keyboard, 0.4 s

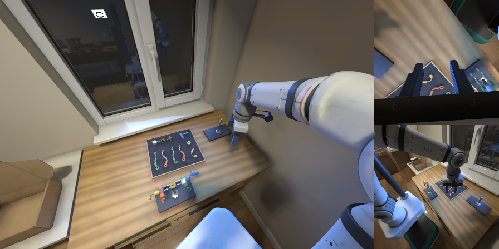R 212 457 339, 1 100 -9, -25 -8 -97, 40. Base. Head 52 47. Camera 1547, 0 73 68, 100 0 0

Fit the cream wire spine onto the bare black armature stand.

> a110 f33 w60 k2 q11
